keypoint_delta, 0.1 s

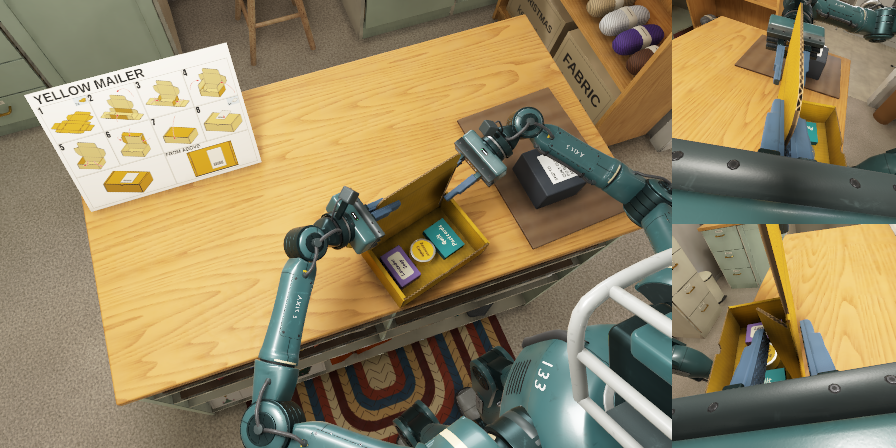R 225 979 489, -77 35 -52, -57 -3 82, 34. L 109 919 424, 77 35 53, 55 4 -83, 3. Base. Camera 1139, 0 92 38, 100 0 0

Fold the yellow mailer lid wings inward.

R500500500496500504502501497 L501501501498500503503500495 B500500500
